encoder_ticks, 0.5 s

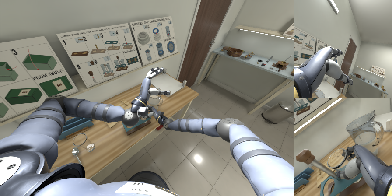R joints 62 12 -120 70 -70 -28 -133, 541 129 145, -4 93 -37, 100 5 0, 58, tips 14 10 124, 20 84 125, 4 83 125, -12 80 122, -28 79 109. L joints 63 42 -92 131 131 69 -29, 500 10 493, 63 -77 -10, -62 -42 -66, 96, tips 15 10 124, 21 -103 125, 4 -104 125, -12 -105 121, -28 -103 103. Torso joints 918. Base. Head 11 48. Camera 128 16 778, 66 13 -74, 20 -98 0
2757,2185,688,2839,1255,1729,531,58,14,10,124,20,84,125,4,83,125,-12,80,122,-28,79,109,2763,2528,1007,3541,3543,2834,1718,96,15,10,124,21,-103,125,4,-104,125,-12,-105,121,-28,-103,103,918,0,0,2048,2178,2591

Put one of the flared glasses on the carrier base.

2732,2183,711,2815,1218,1739,544,43,15,32,121,20,72,124,4,75,124,-13,76,121,-28,79,109,2762,2528,1006,3540,3541,2833,1719,96,15,10,124,21,-104,125,4,-104,125,-12,-105,121,-28,-103,103,919,0,0,2048,2178,2591
